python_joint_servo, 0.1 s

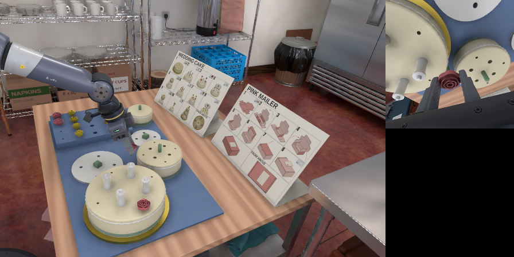R joints 10 36 77 -2 46 7, 629 -93 940, 33 -10 -94, 28 96 0, 35. Torso joints 450. Base. Camera 410 -829 1502, 44 72 -53, 88 -47 9
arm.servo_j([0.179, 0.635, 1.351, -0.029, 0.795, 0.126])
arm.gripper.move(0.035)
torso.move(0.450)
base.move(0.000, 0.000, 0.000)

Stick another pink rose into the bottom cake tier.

arm.servo_j([0.245, 0.713, 1.222, -0.039, 0.842, 0.171])
arm.gripper.move(0.000)
